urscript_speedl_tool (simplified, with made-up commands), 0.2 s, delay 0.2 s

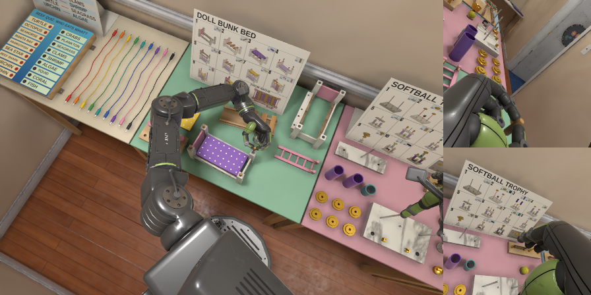R 431 623 93, 0 100 0, 75 0 66, 96, tips 15 -12 123, 21 106 124, 4 106 125, -13 107 122, -28 104 102. L 105 922 287, -25 17 -95, -97 -3 25, 0, tips 18 -36 106, 19 -56 108, 6 -44 65, -10 -41 58, -22 -41 52. Base. Camera 1829, -1 95 31, 100 1 0

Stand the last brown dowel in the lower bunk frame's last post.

right: speedl(in_tool([0.000, 0.000, 0.000, 0.00, 0.00, 0.00]), a=5)
right: rq_move(0)
right: set_thumb([0.000, 0.000, 0.000])
right: set_index([0.000, 0.000, 0.000])
right: set_middle([0.000, 0.000, 0.000])
right: set_ring([0.000, 0.000, 0.000])
right: set_little([0.000, 0.000, 0.000])
left: speedl(in_tool([-0.006, 0.004, 0.002, 0.00, 0.00, 0.00]), a=5)
left: rq_move(254)
left: set_thumb([0.000, 0.000, 0.000])
left: set_index([0.000, 0.000, 0.000])
left: set_middle([0.000, 0.000, 0.000])
left: set_ring([0.000, 0.000, 0.000])
left: set_little([0.000, 0.000, 0.000])
set_base([0.000, 0.000, 0.00])
